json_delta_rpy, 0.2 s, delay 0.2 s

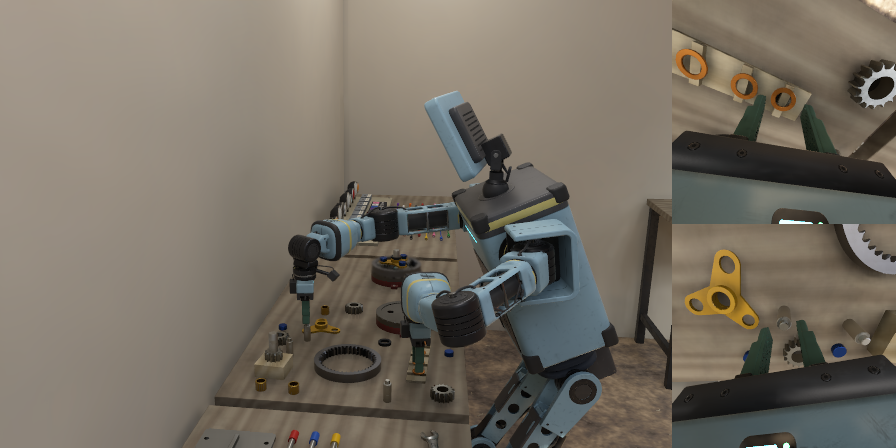R 616 -26 75, 0 -1 -100, -4 100 -1, 32. L 315 200 42, -1 -1 -100, -3 100 -1, 45. Base. Camera 499 1764 831, 2 -97 -26, -100 -1 -1

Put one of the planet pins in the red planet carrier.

{"right": {"position": {"x": 0.1, "y": 0.1, "z": -12.8}}}
